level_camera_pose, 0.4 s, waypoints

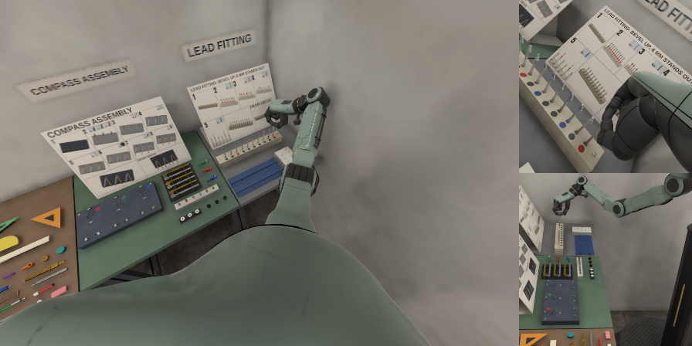R 64 620 698, -21 97 11, -78 -23 58, 0, tips 22 49 128, 25 62 129, 8 54 77, -13 51 69. Base. Head 14 56. Camera 1532, 0 83 56, 100 0 0
R516655425479597511422477558000t500500500i500500500m500500500r500500500 B500500500 E500500

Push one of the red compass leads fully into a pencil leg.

R516659425479597510422477558000t501505498i501496499m500499505r500498505
